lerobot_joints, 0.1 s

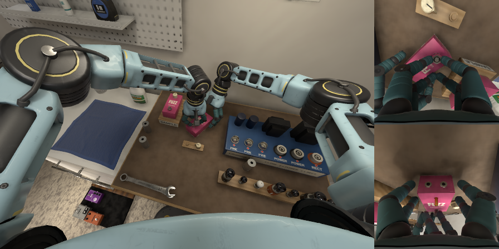R joints 81 32 -98 68 -65 78 -9, 504 -124 32, -29 35 -89, -77 -64 0, 78, tips 19 -47 131, 19 47 131, -19 47 131, -19 -47 131. L joints 107 -6 -124 76 -67 60 159, 476 -66 63, 8 -1 -100, 4 100 0, 11, tips 19 14 130, 19 -13 130, -19 -6 128, -19 5 127. Torso joints 644. Base. Camera 126 -8 551, 56 -5 -83, -9 -100 0
{"right_j1.pos": 80.9, "right_j2.pos": 31.9, "right_j3.pos": -97.7, "right_j4.pos": 68.4, "right_j5.pos": -65.0, "right_j6.pos": 77.9, "right_j7.pos": -8.5, "right_grip.pos": 69, "right_thumb_x.pos": 18.6, "right_thumb_y.pos": -47.1, "right_thumb_z.pos": 130.8, "right_index_x.pos": 18.6, "right_index_y.pos": 46.7, "right_index_z.pos": 131.0, "right_middle_x.pos": -18.6, "right_middle_y.pos": 46.8, "right_middle_z.pos": 130.9, "right_ring_x.pos": -18.6, "right_ring_y.pos": -46.9, "right_ring_z.pos": 131.2, "left_j1.pos": 106.9, "left_j2.pos": -5.9, "left_j3.pos": -123.8, "left_j4.pos": 75.6, "left_j5.pos": -67.0, "left_j6.pos": 60.1, "left_j7.pos": 159.2, "left_grip.pos": 10, "left_thumb_x.pos": 18.6, "left_thumb_y.pos": 14.1, "left_thumb_z.pos": 130.3, "left_index_x.pos": 18.6, "left_index_y.pos": -13.5, "left_index_z.pos": 130.4, "left_middle_x.pos": -18.6, "left_middle_y.pos": -6.1, "left_middle_z.pos": 127.6, "left_ring_x.pos": -18.6, "left_ring_y.pos": 5.4, "left_ring_z.pos": 127.5, "t1.pos": 644.3, "forward.pos": 0.0, "left.pos": 0.0, "turn_left.pos": 0.0}

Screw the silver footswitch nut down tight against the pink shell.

{"right_j1.pos": 80.8, "right_j2.pos": 32.0, "right_j3.pos": -97.8, "right_j4.pos": 68.7, "right_j5.pos": -65.1, "right_j6.pos": 77.6, "right_j7.pos": -8.4, "right_grip.pos": 70, "right_thumb_x.pos": 18.6, "right_thumb_y.pos": -47.0, "right_thumb_z.pos": 130.7, "right_index_x.pos": 18.6, "right_index_y.pos": 47.0, "right_index_z.pos": 131.0, "right_middle_x.pos": -18.6, "right_middle_y.pos": 47.1, "right_middle_z.pos": 130.9, "right_ring_x.pos": -18.6, "right_ring_y.pos": -46.9, "right_ring_z.pos": 131.2, "left_j1.pos": 106.4, "left_j2.pos": -6.1, "left_j3.pos": -124.2, "left_j4.pos": 75.5, "left_j5.pos": -67.3, "left_j6.pos": 59.6, "left_j7.pos": 159.3, "left_grip.pos": 0, "left_thumb_x.pos": 18.6, "left_thumb_y.pos": 3.0, "left_thumb_z.pos": 126.2, "left_index_x.pos": 18.6, "left_index_y.pos": 4.6, "left_index_z.pos": 122.0, "left_middle_x.pos": -18.6, "left_middle_y.pos": 3.6, "left_middle_z.pos": 123.1, "left_ring_x.pos": -18.6, "left_ring_y.pos": -4.2, "left_ring_z.pos": 122.6, "t1.pos": 644.3, "forward.pos": 0.0, "left.pos": 0.0, "turn_left.pos": 0.0}
